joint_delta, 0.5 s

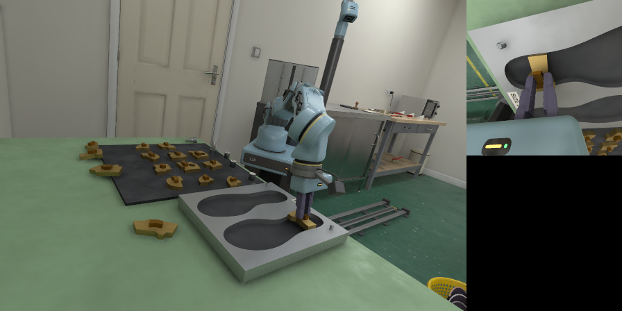R joints -19 69 -18 35 0 84 107, 774 199 52, 10 14 -99, 82 -58 0, 13. Torso joints 402. Camera 1356 172 336, -92 -25 -31, -31 94 17

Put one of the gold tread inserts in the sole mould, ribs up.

R500502502509505488502487
